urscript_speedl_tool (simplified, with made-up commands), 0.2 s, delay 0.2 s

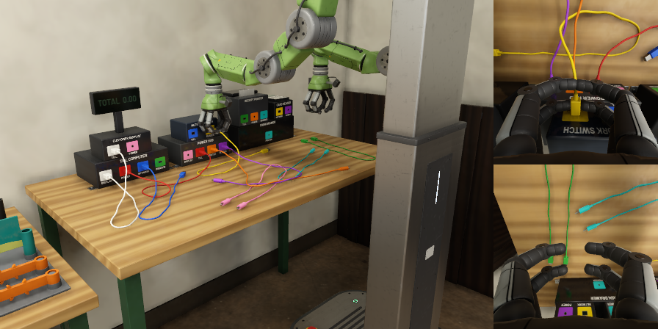R 275 331 1648, 0 100 0, -75 0 -66, 24, tips 18 -20 130, 18 20 130, -18 20 130, -18 -20 130. L -120 372 1516, 1 100 1, -75 1 -66, 0, tips 17 4 129, 18 -4 129, -18 -13 130, -18 13 130. Base. Camera 477, -1 31 95, 100 2 0

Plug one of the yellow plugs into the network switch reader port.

right: speedl(in_tool([0.013, 0.045, 0.079, 0.00, 0.00, 0.44]), a=5)
right: rq_move(206)
right: set_thumb([0.000, 0.000, 0.000])
right: set_index([0.000, 0.000, 0.000])
right: set_middle([0.000, 0.000, 0.000])
right: set_ring([0.000, 0.000, 0.000])
left: speedl(in_tool([0.000, 0.000, 0.000, 0.00, 0.00, 0.00]), a=5)
left: rq_move(255)
left: set_thumb([0.002, 0.044, 0.039])
left: set_index([0.000, -0.051, 0.069])
left: set_middle([0.000, -0.047, 0.066])
left: set_ring([0.000, 0.045, 0.063])
set_base([0.000, 0.000, 0.00])
